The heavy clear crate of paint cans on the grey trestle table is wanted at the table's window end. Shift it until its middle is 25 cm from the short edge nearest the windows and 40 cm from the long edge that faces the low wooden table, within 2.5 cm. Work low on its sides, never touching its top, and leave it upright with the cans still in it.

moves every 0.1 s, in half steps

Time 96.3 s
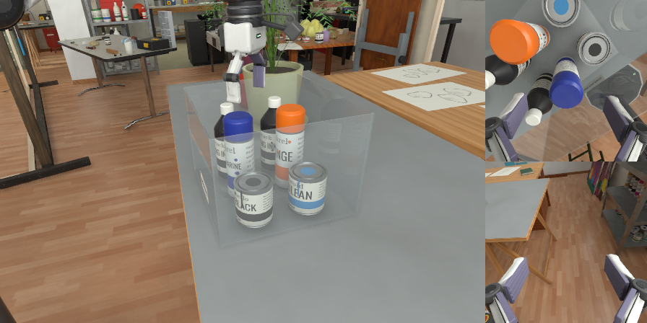C528 R444562203588538528529505404096e361470198 L501551404500600500453500412096e454459454

R498498500 L496498501500500500460
L494496501500498502460
L490496501499494504460
L480492503497488510460
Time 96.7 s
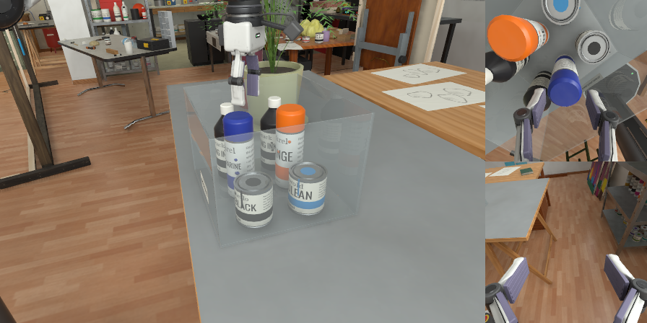C528 R444562203588538528529505404096e361470198 L500550404497600499456498410051e454459455

L470488502496480519460
L460484501495476527460
L453482496494472531482
L450480490492472531500
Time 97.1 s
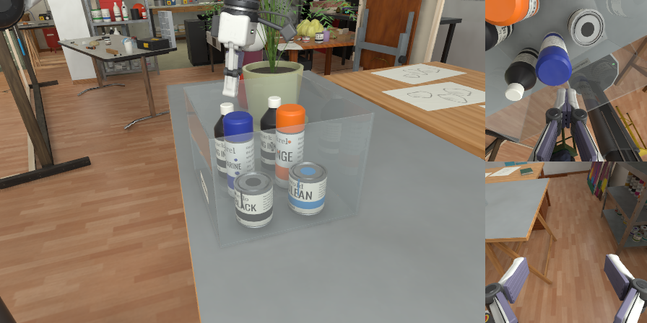C528 R444561203588538528529505404096e361470198 L492547403479598493475488404000e453460456

L450480486492472533500
L449484482494474531500
L450486476494476529500
L450486472493478527500
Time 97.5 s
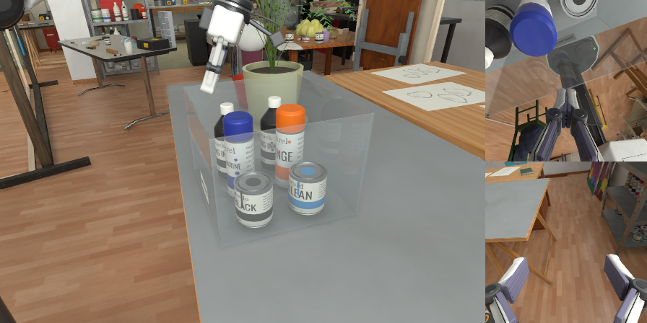C528 R444561203588538528529505404096e361470198 L482544399461590483496480402000e452462458

L452486470493480525500
L453488468493482521500
L455492464492482519500
L457498461492482517500
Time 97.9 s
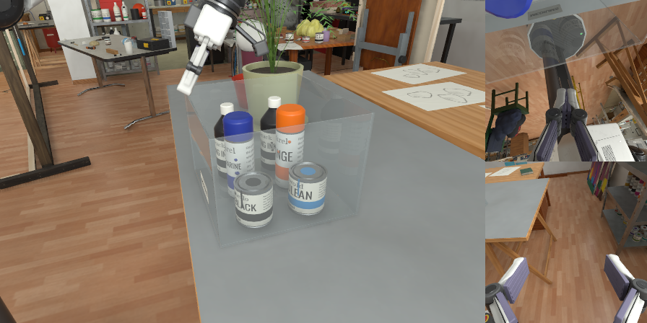C528 R444561203588538528529505404096e361470198 L474542392451583474511476403000e452463459

L459502461494482513500
L458506459493482511500
L458512457491482509500
L460520455489482508500
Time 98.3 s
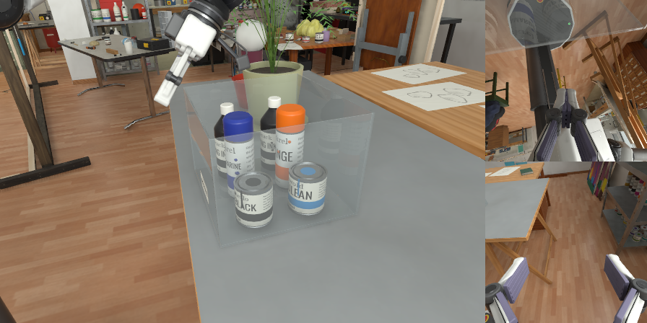C528 R444561203588538528529505404096e361470198 L465544382448577462527473408000e453465459

L459526451489480506500
L459536449488476504500
L459546447488474500500
L459558447487470496500
